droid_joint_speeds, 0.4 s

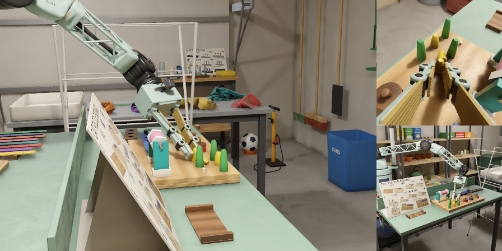R joints -34 75 51 -54 69 -59, 1028 358 58, 38 -65 -66, -86 -51 0, 19. Torso joints 228. Base. Camera 793 -897 396, 18 96 -20, 98 -18 -2

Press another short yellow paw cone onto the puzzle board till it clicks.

[0.00, 0.01, -0.02, 0.01, 0.01, -0.02, 0.82, 0.001, 0.000, 0.000, 0.000]
